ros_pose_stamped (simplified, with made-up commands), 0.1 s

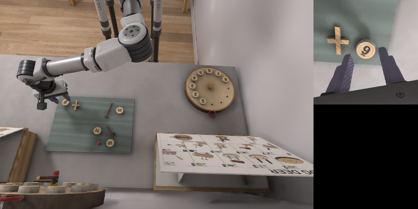R 634 -300 833, -1 0 -100, 23 -97 -1, 41. Base. Camera 970 70 1558, -38 7 -92, 5 100 5
pose: {position: {x: 0.6342, y: -0.3003, z: 0.8334}, orientation: {x: -0.993, y: -0.117, z: 0.006, w: 0.003}}
gripper: {position: 0.0406}
base: {forward: 0.0000, left: 0.0000, turn_left: 0.000}

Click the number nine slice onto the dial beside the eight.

pose: {position: {x: 0.6342, y: -0.3003, z: 0.8229}, orientation: {x: -0.993, y: -0.117, z: 0.005, w: 0.003}}
base: {forward: -0.0001, left: 0.0000, turn_left: 0.000}
